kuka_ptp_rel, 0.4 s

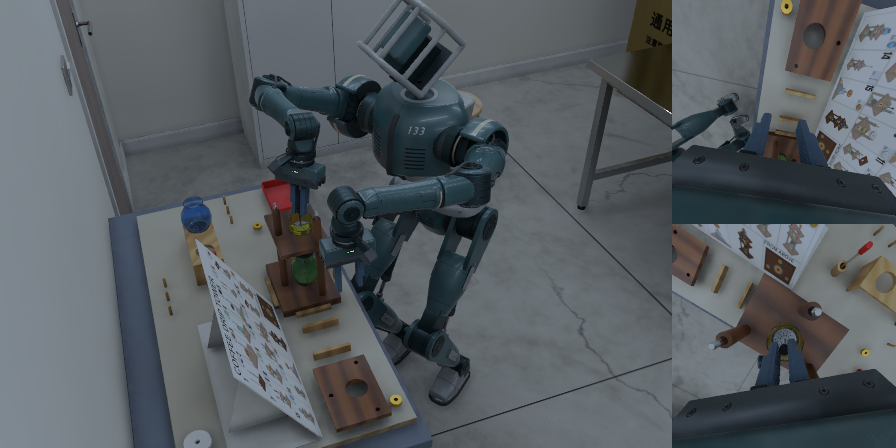R joints 116 12 -92 76 -74 93 50, 499 -3 268, 18 3 -98, 26 -97 1, 12. L joints 112 26 -104 55 -71 98 87, 589 230 229, 0 0 -100, 87 -50 0, 36. Torso joints 306. Base. Camera 1401 987 1252, -57 -55 -61, -67 74 -5

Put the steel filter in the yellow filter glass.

R: PTP_REL {A1 -2.35, A2 1.09, A3 -1.98, A4 3.79, A5 -1.81, A6 -3.53, A7 2.00}
R: GRIP(9.0)
L: PTP_REL {A1 0.04, A2 0.07, A3 0.01, A4 0.11, A5 0.00, A6 -0.01, A7 0.05}
